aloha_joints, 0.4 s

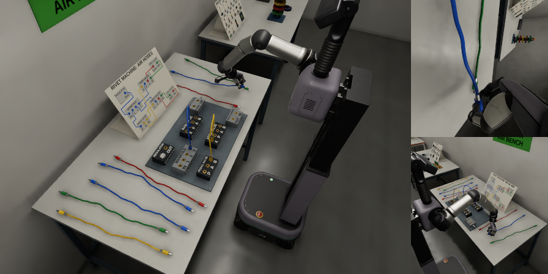R joints 111 -6 -9 80 -21 -68 85, 414 -238 50, -67 13 -73, 1 -98 -19, 2, tips 15 28 90, 16 48 91, 6 38 53, -9 36 47. Torso joints 829. Base. Camera 117 1070 1118, 24 -61 -76, -91 -41 4
[1.937, -0.109, -0.154, 1.389, -0.363, -1.195, 1.477, 0.03, 0.015, 0.028, 0.090, 0.016, 0.048, 0.091, 0.006, 0.038, 0.053, -0.009, 0.036, 0.047, 0.829, 0.000, 0.000, 0.000]

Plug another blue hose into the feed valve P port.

[2.101, 0.179, -0.038, 1.478, -0.249, -1.146, 1.109, 0.00, 0.017, 0.048, 0.077, 0.020, 0.028, 0.076, 0.006, 0.038, 0.053, -0.009, 0.037, 0.047, 0.829, 0.000, 0.000, 0.000]
